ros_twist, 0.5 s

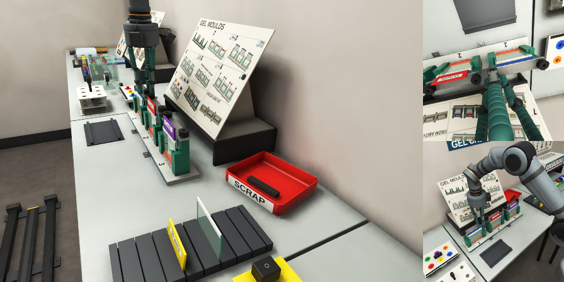R 603 196 136, 0 0 -100, -51 86 0, 29. Base. Camera 410 -656 399, 40 79 -47, 90 -44 2

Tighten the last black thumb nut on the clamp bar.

twist: {linear: {x: -0.001, y: 0.001, z: 0.000}, angular: {x: -0.01, y: 0.00, z: 2.24}}
gripper: {position: 0.029}
cmd_vel: {linear: {x: 0.000, y: 0.000}, angular: {z: 0.000}}
